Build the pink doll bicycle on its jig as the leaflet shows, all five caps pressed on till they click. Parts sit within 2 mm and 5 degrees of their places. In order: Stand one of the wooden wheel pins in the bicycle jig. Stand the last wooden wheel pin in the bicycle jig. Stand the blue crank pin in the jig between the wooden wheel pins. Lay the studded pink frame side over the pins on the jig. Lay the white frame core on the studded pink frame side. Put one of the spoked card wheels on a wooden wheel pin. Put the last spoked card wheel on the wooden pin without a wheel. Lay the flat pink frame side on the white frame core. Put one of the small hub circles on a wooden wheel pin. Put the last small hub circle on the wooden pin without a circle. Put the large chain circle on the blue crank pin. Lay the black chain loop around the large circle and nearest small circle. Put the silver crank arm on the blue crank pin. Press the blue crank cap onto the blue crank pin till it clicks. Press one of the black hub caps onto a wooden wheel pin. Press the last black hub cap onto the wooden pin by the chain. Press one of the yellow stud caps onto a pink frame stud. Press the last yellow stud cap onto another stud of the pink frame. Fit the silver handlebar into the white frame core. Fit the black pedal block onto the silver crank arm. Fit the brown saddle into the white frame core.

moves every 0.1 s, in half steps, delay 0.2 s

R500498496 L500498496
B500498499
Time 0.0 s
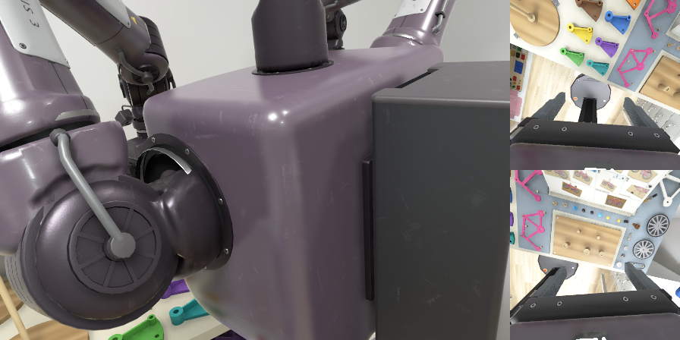C522 R543563487500600500568500573110e584482424 L452572404500600500568500573110e444466331

B500493497
B500485494
B500477490
L506500503 B500471487
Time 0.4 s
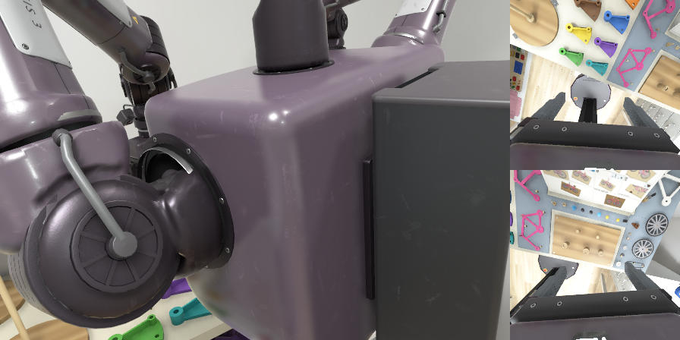C522 R545563489500600500569500572110e586482426 L454572406500600500569500573110e447466334

B500465484
B499459482
B499454480
B499451479
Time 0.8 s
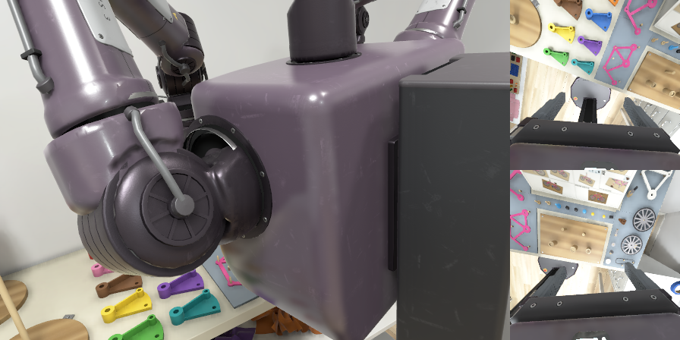C522 R564563499500600500572500569110e601482433 L469572421500600500572500569110e457466348

B499449478
B499446477
B499446476
B499446476
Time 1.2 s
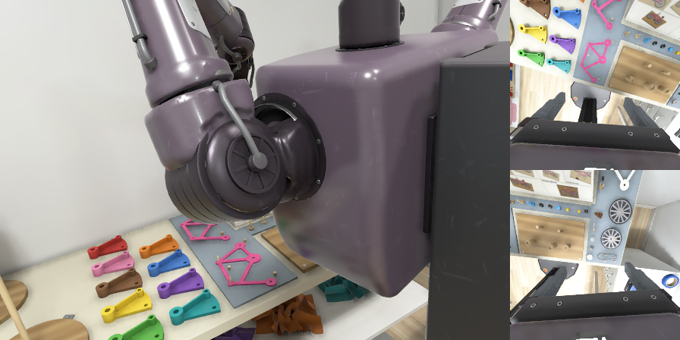C522 R591563511500600500577501564110e624482443 L491572440500600500577500564110e474466369

B499447476
B500449478
B500453479
B499456481
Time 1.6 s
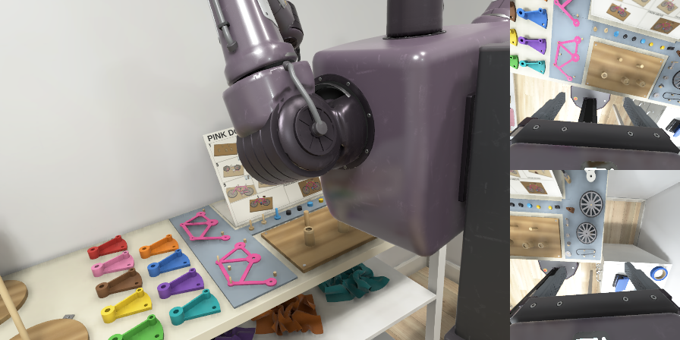C522 R620563522499600500581501558110e648482452 L515572459500600500581500558110e493466388

B499461483
B500467486
B500474488
B500481491
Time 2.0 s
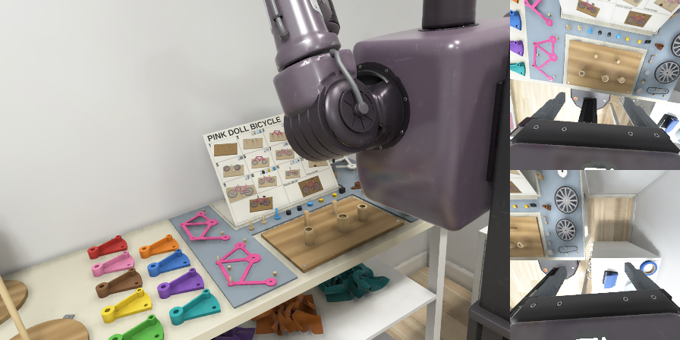C522 R643564529499600500584501554110e666482457 L534572471500600500584500554110e508466402

B500488495
B500494498
hold
R500498496
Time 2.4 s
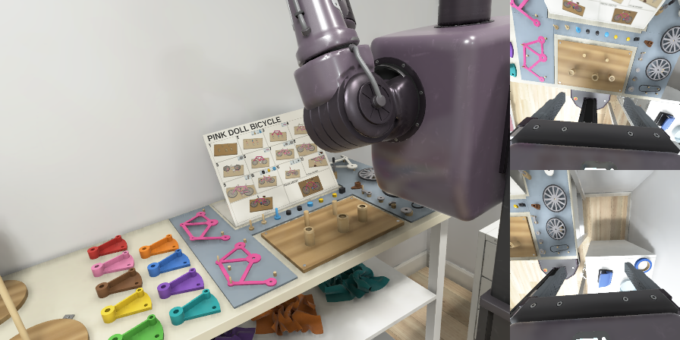C522 R650563531499600500585501552110e673482459 L541572475500600500585500552110e513466406

hold
hold
hold
hold
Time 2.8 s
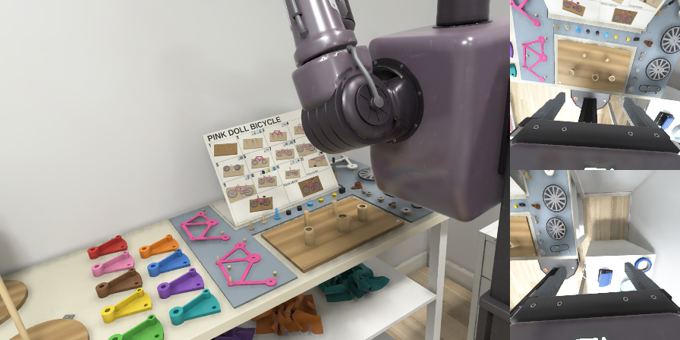C522 R650563531500600500585500552110e672482459 L540572475500600500585500552110e514466406

hold
hold
hold
R502500496
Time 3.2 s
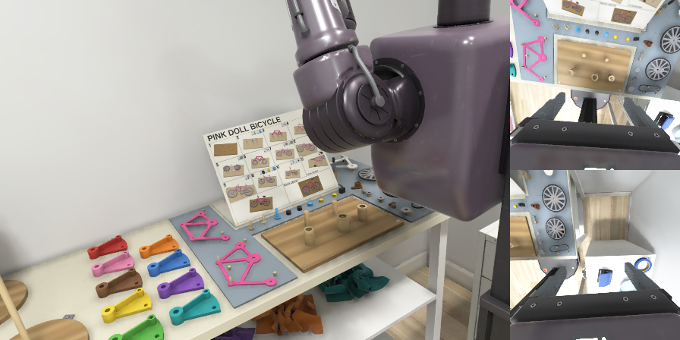C522 R650563531500600500585501552110e672482459 L541572475500600500585500552110e514466406

R506504495
R507508493500502502500
R511514489498504504500
R514520484499504506500e524522497
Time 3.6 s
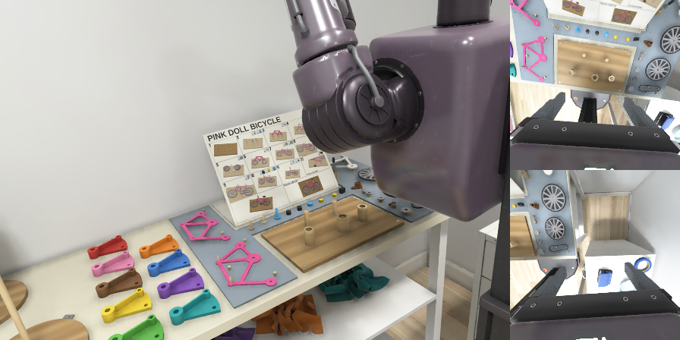C522 R651565531499600500586501552110e673483459 L541572475500600500585500552110e514466406

R514526482499504508500e530530495
R514532480499504508500e532534494
R512540479497502508500e532540496
R505548475497500510500e534546498
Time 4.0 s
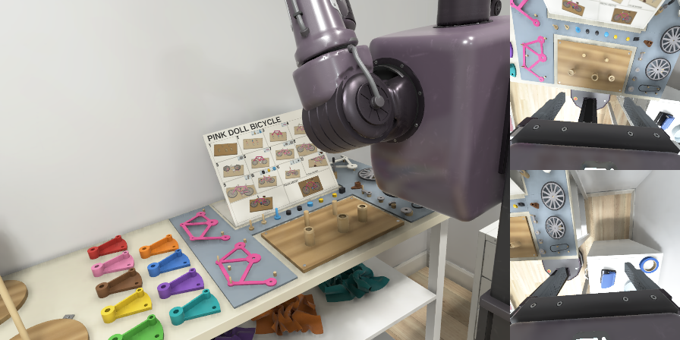C522 R654571528493600499587507549110e680489456 L541572475500600500585500552110e514466406

R497554474495500513500e534552500
R487556473495498513500e533556504
R476562471493496513500e531564508
R464564470493492513500e528568513
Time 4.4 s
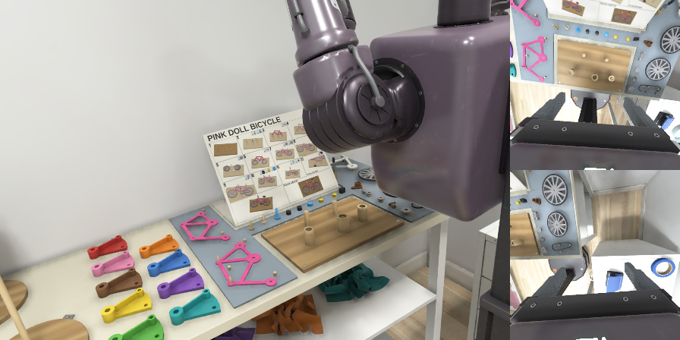C522 R654583523484599495586516549110e687500455 L541572475500600500585500552110e514466406

R452564471495488513500e522568516
R440562473495484513500e515570524
R432556472495480513500e508568531
R426550472497478510500e504566534
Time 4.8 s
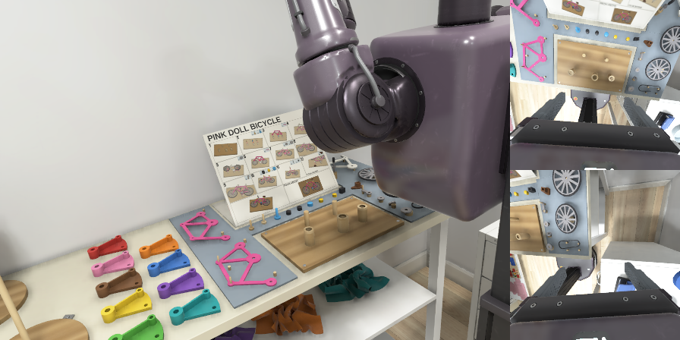C522 R643597517475596489579527555110e692515459 L541572475500600500585500552110e514466406

R420544473499474508500e497560541
R418536473501472506500e485552548
R418530473502470504500e484546550
R423522475504468504500e476538553
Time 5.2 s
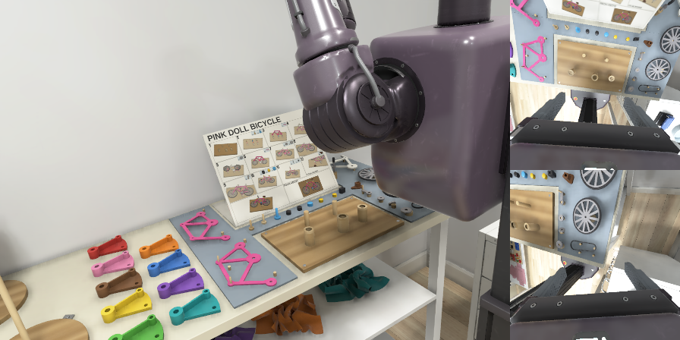C522 R626608512472594482565532569110e692528467 L541572475500600500585500552110e514466406

R429516476506466501500e472528554
R437510479510466497500
R446508482511468495500
R454504485511468495500e465502546 Le503502506
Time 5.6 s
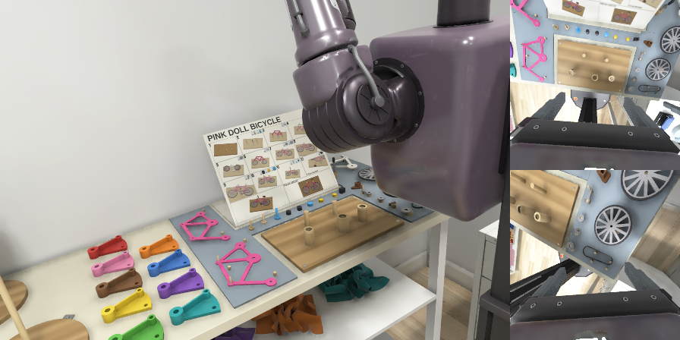C522 R610612507477595480545528585110e686534478 L541572475500600500585500552110e514466406

R463500490513470492500e465492542
R469494495517468490500e462484541
R478494499515472490500e468484536
R486494500513478490500e471480528
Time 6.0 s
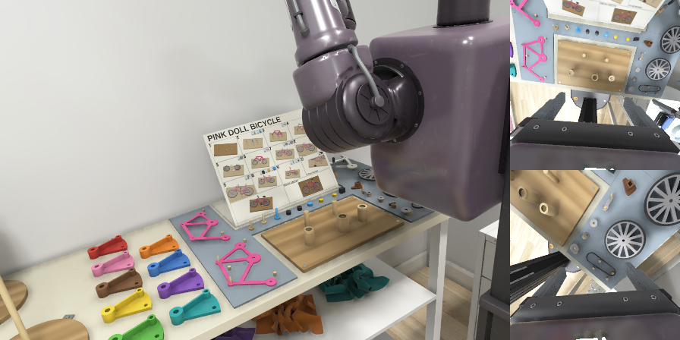C522 R602612505487598486525517595110e678533488 L541572475500600500585500552110e514466406

R490494501513480490500e475480525
R494494505513482492500e474478519
R498494502511486493500
R498492504509490493500
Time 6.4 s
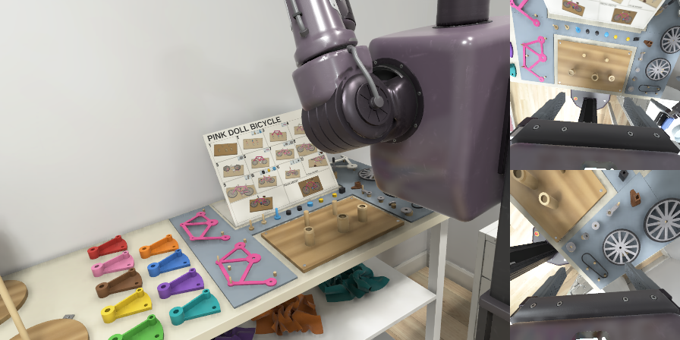C522 R600612506495600494510506599110e673529493 L541572475500600500585500552110e514466407

R498494502507492495500e483486510
R500496502506494497500
R500496500502496498500
hold
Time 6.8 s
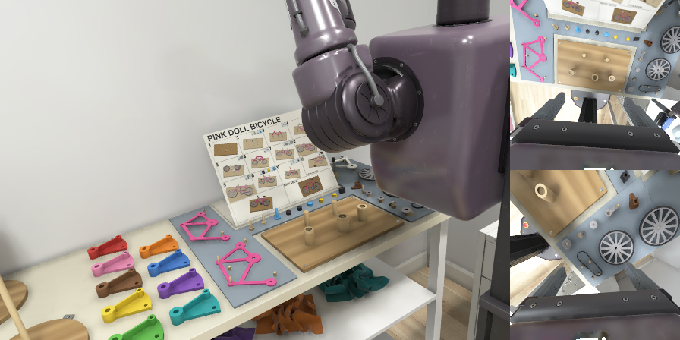C522 R600611508499600500503500600110e670526494 L541572475500600500585500552110e514466407

hold
hold
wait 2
R499496494
hold
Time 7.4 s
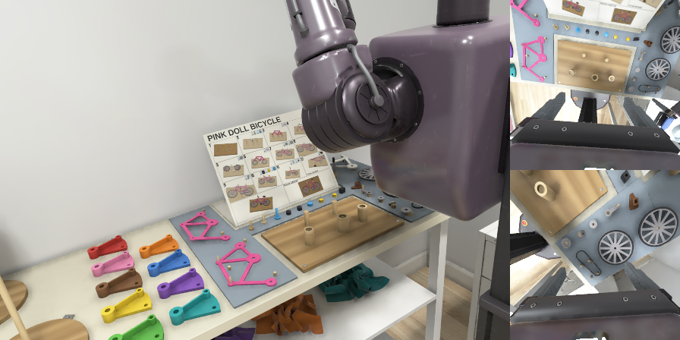C522 R600610508500600499503501600110e670526495 L541572475500600500585500552110e514466407

hold
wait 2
L500500498500496500500
L500500500502492500500
L498500502502486498500
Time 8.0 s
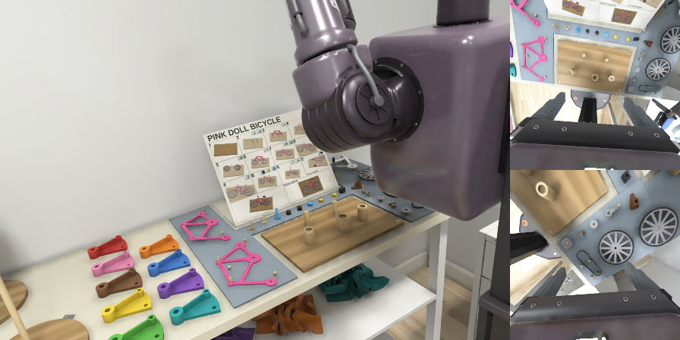C522 R600610507500600499503501600110e670526495 L541572475500600500585500553110e514466407

L496500504502480498500
L495500507502474496500
L497502508504468496500
L495502509504464496500
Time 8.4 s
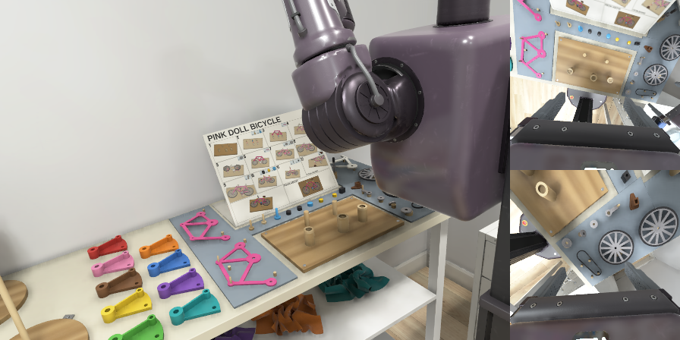C522 R600610507500600499503501600110e670526495 L540573476501600501578499563110e511467408

L493502511504458496500
L493504513503452494500
L491506513501448492500e479514512
L487506514501444492500
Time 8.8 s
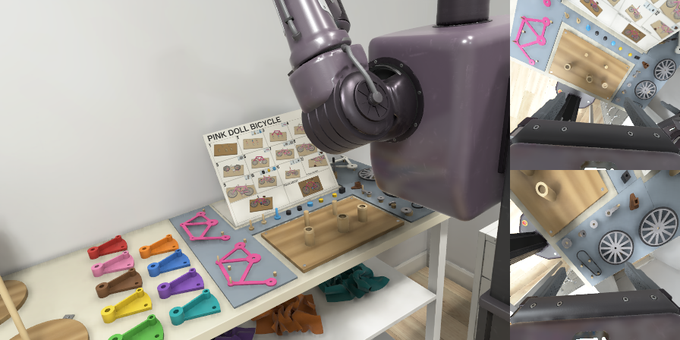C522 R600610507500600499503501600110e670526495 L539573479504600504555494583110e506470410

L486506516501438492500
L484508516501434490500
L480512516499430490500
L478512517499426490500
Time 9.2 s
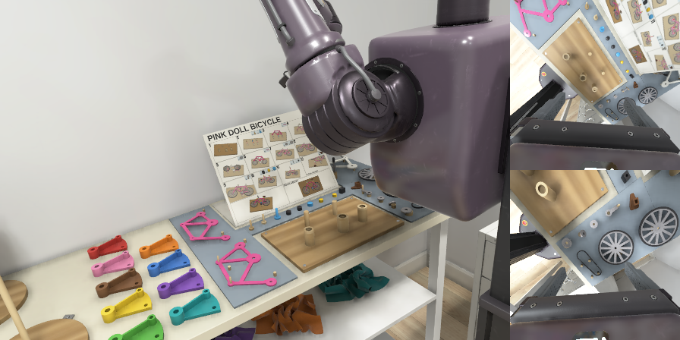C522 R600610507500600499503501600110e670526495 L537575483508599507512492599110e499473412

L476514517499424490500e471524511
L473516513497420488500e471526511
L471518511494418487500e467530512
L467520512494416487500
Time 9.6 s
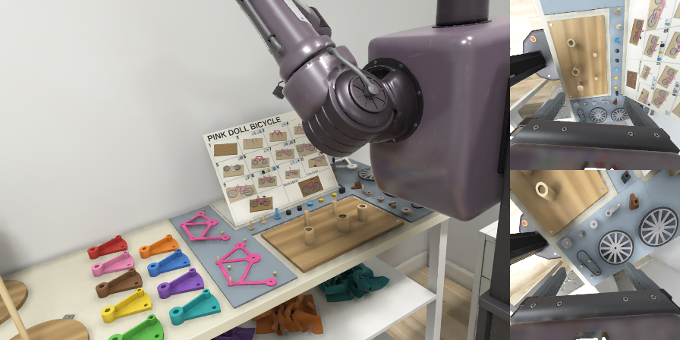C522 R600610507500600499503501600110e670526495 L531578488511599511456495589110e492479414

L463524510495414489500
L460526507493412489500
L460528505490412487500
L458528503490412487500e473534507
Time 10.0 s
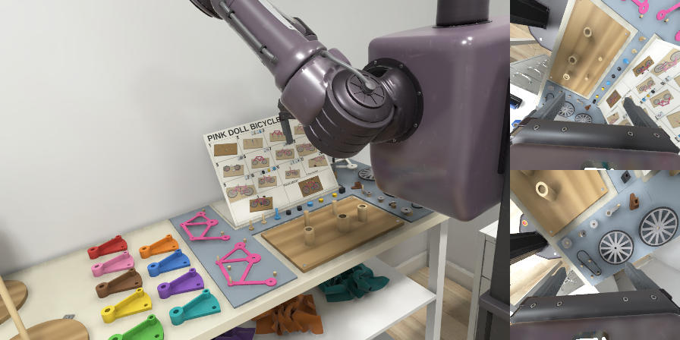C522 R600610507500600499503501600110e670526495 L524584491512598514410505544110e484487416

L456532499491412489500
L457534495489414491500
L455534491489414491500
L452536489489414491500
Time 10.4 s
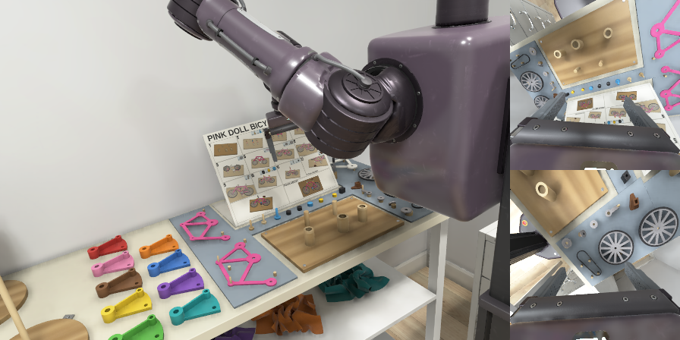C522 R600610507500600499503501600110e670526495 L515591491512598515404515477110e477494416

L454538485489416493500
L456536483489420495500
L458536481491424495500
L459536479491426495500
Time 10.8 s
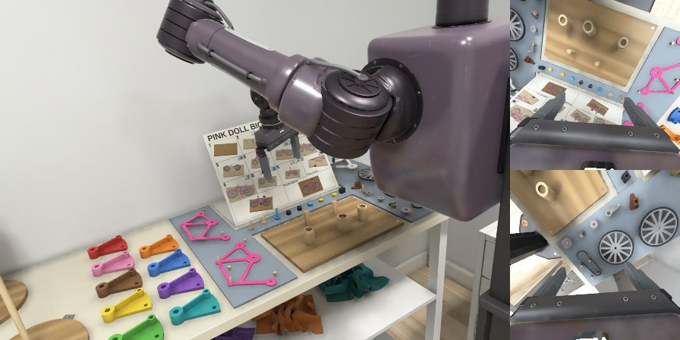C522 R600610507500600499503501600110e670526495 L505599489509599512439515422110e471503416

L461536476490430497500
L463534476490434499500
L465532474492438499500e490522497
L467530474492442501500
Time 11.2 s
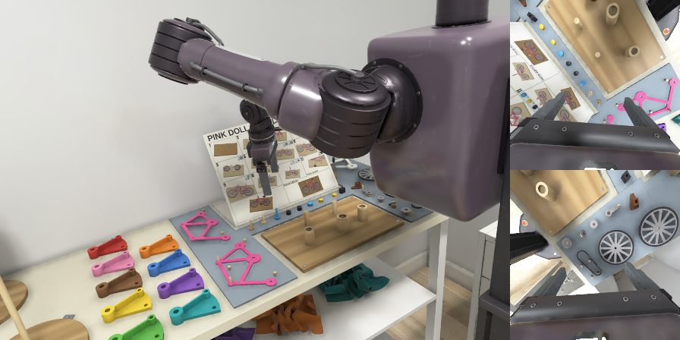C522 R600610507500600499503501600110e670526494 L496607485505599509490509401110e466511414

L471526475492448501500
L475524475494454501500
L477522476494458501500
L480518480496464500500
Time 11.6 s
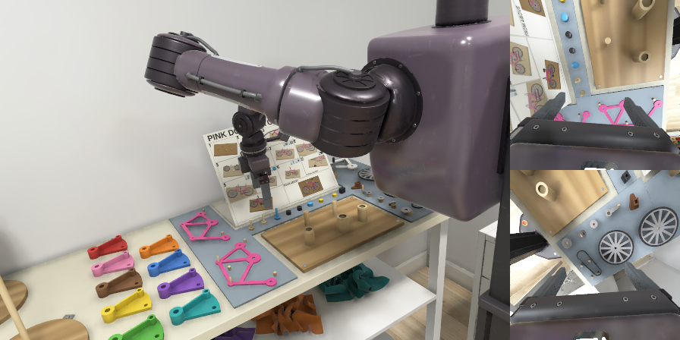C522 R600610507500600499503501600110e670526494 L489614480502600504533503406110e464515412

L482516482496470502500
L486512483496476502500
L490508487498482502500
L495506491498488500500
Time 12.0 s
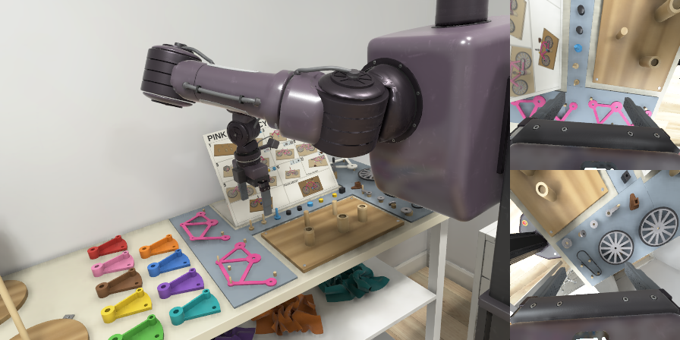C522 R600610507500600499503501600110e670526495 L484618476501600501556501417110e462518411

hold
L500500496
hold
hold
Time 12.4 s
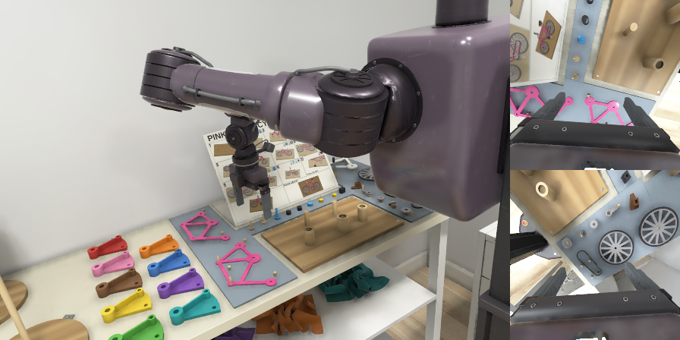C522 R600610507500600499503501600110e670526495 L483619475500600500562500422110e462519411

L500498498
hold
hold
L500498496
hold
L500498496
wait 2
L492500521500500500460
L485506546500500500460
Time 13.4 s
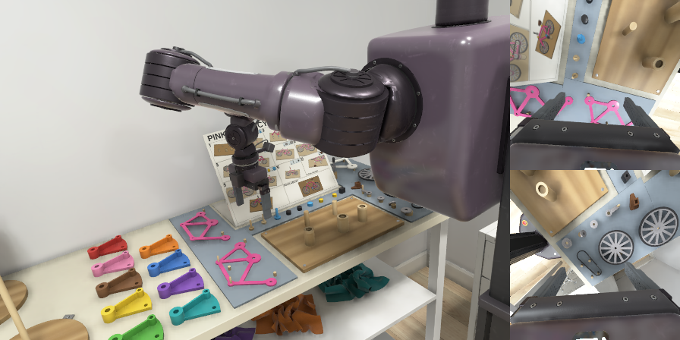C522 R600610507500600499503501600110e670526495 L483619475500600500562500422110e462519410

L483524562500500500460
L483542562
L489548542502500502460
L494544515502500502460
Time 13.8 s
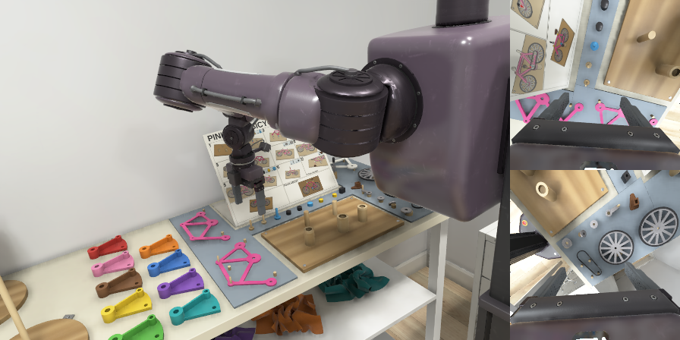C522 R600610507500600499503501600110e670526495 L480624487501600499562499422081e467523421

L498524498502500500460
L500506496502500500469
hold
hold
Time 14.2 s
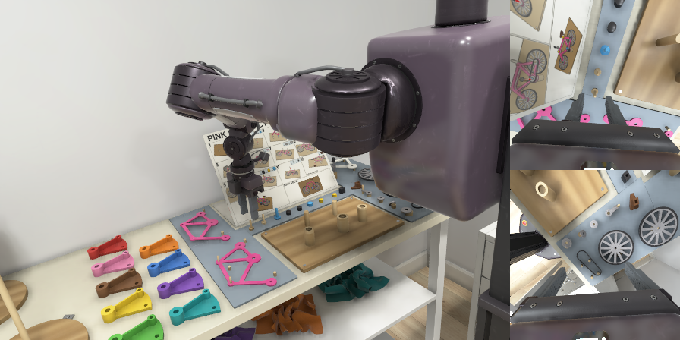C522 R600610507500600500503500600110e670526494 L479630489500600500562500422025e469527423

hold
hold
hold
L500512496
L500528496
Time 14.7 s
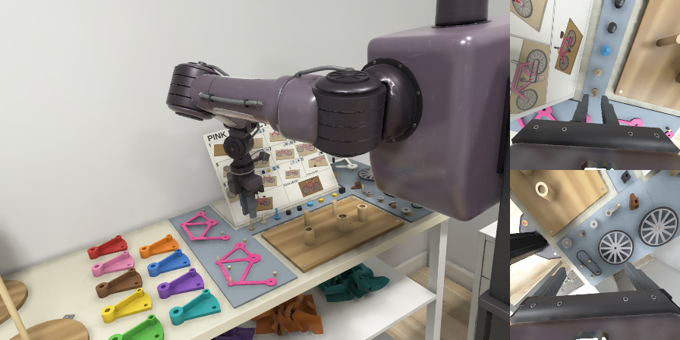C522 R600610507500600499503501600110e670526494 L479631490500600500562500422022e469527423

L500532498
L498526498
L500514496
hold
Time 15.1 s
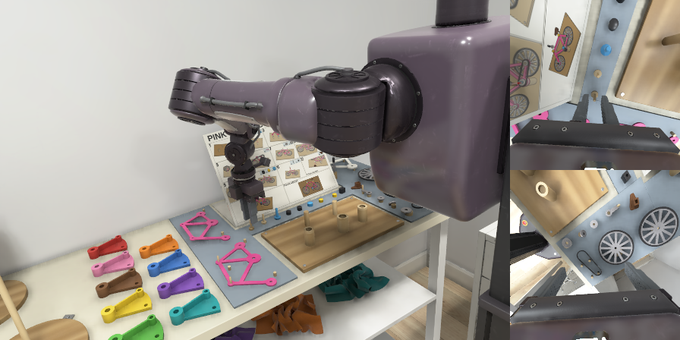C522 R600610507500600499503501600110e670526494 L479636490500600500562500422022e469531425

hold
L500498498500498500478
hold
hold
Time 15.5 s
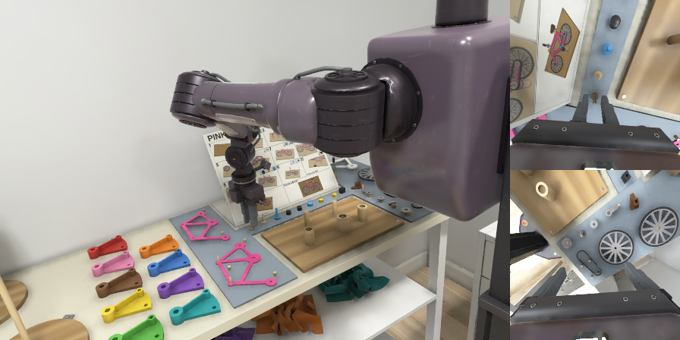C522 R600610507500600499503501600110e670526494 L479637490500600500563500422022e469531425

hold
hold
hold
L498498496
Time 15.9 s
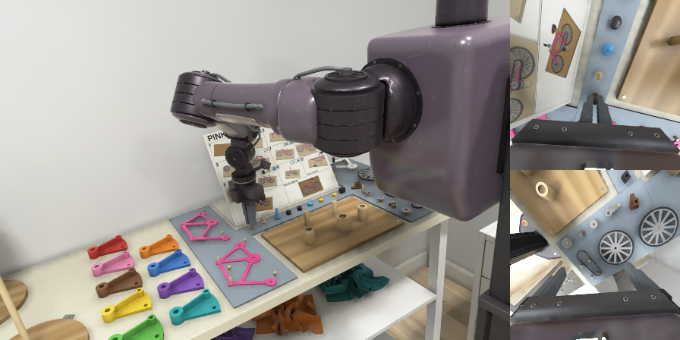C522 R600610507500600499503501600110e670526494 L479637490500600500563500422005e469531425

L498490496
L500480498e500486500
L500474498e504482504
L502474496
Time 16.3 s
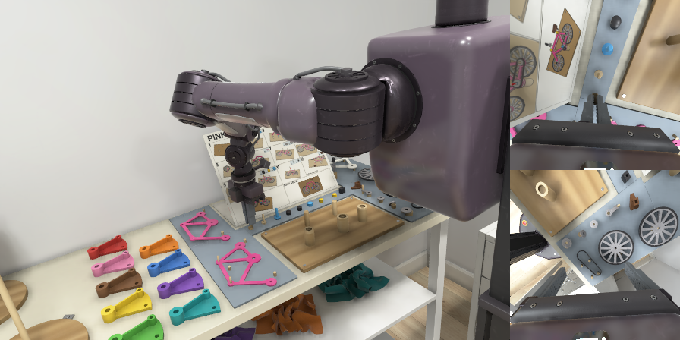C522 R600610507500600499503501600110e670526494 L479635490500600500563500422005e469529424

L502482496
L500494496
hold
hold
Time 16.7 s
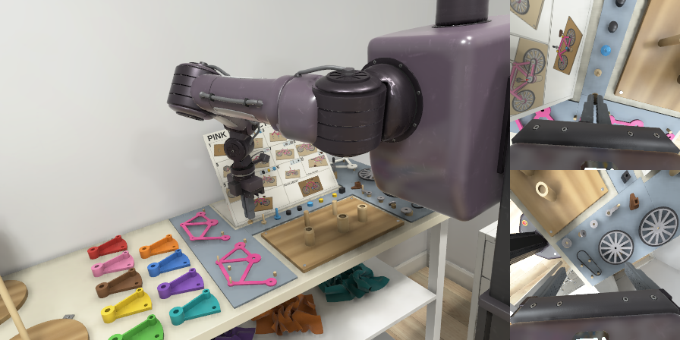C522 R600610507500600499503501600110e670526494 L479632489500600500563500422005e469527424

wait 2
L518484484502500498500
L541468469505500493500
L561458453509500491500
L574456443509500489500
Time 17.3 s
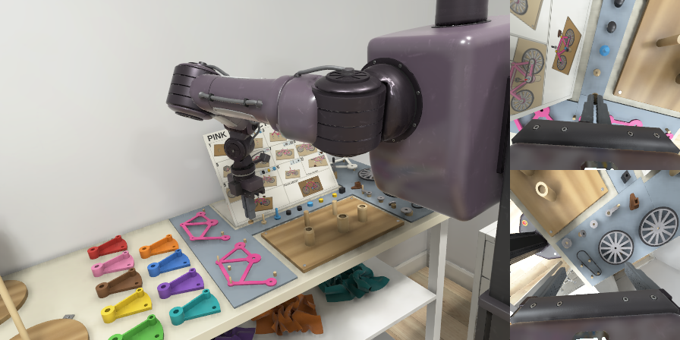C522 R600610508500600499503501600110e670526494 L482630488501600501563500422005e466525420

L581460438509502487500e472486445
L585470436509502487500e476492450
L587484436509500487500e479506456
L585496438509500487500e484512466
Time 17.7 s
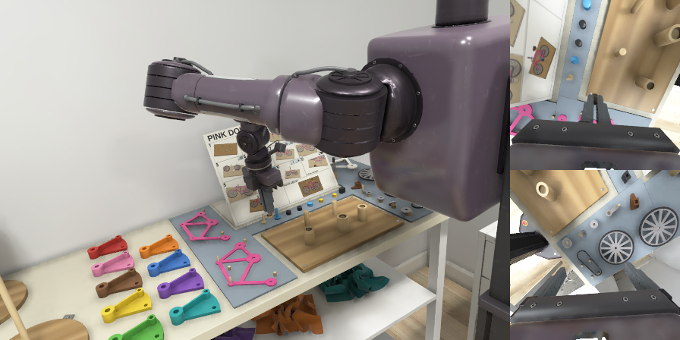C522 R600610507500600499503501600110e670526494 L498621475510599508562501422005e460522407

L570504448507500489500e489514477
L552506460505500491500e492514485
L528510477e493512491
L509512491502500498500e498508498
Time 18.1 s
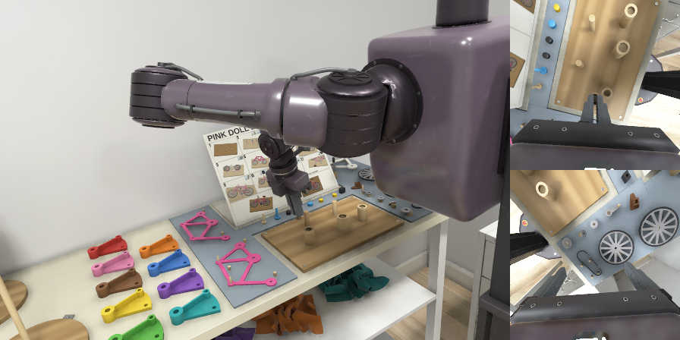C522 R600610507500600499503501600110e670526495 L515620463517597514562500422005e457525402

L502510498
hold
hold
L500500498
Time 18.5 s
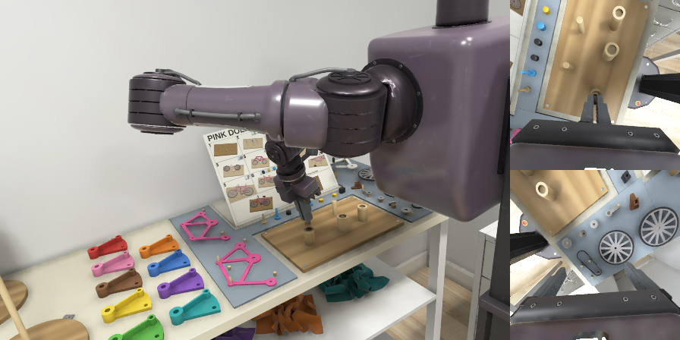C522 R600610507500600499503501600110e670526495 L518623461519597515562500422005e457526402

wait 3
L502502496
L503506494
L503508494
L501508494
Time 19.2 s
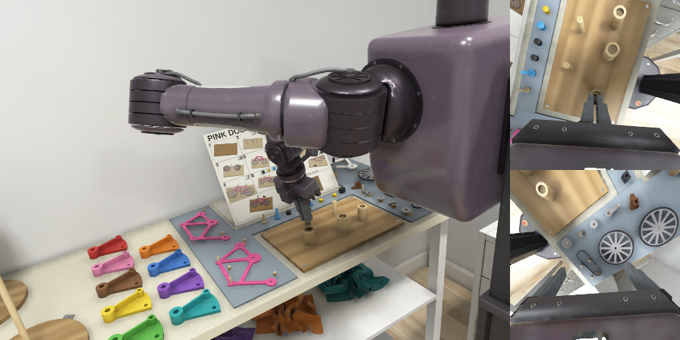C522 R600610507500600499503501600110e670526495 L518623461519597515562500422005e457527402

L500506496
L498504498
L498502498498500502500
L500504498493500511500
